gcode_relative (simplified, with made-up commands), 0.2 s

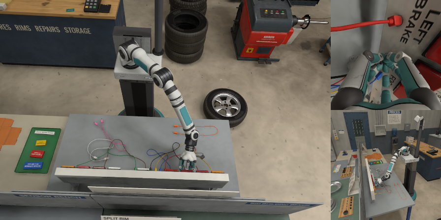R 761 412 999, 83 -11 -55, 36 -64 68, 4, tips 0 -16 146, 6 -7 141, 4 3 141, -5 7 142, -15 2 145. Base. Camera 1194 247 2393, -55 1 -84, -4 100 4

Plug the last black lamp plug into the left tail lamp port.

G91 G1 X0.0 Y0.0 Z0.0 A0.0 B0.0 C0.0 S16.4
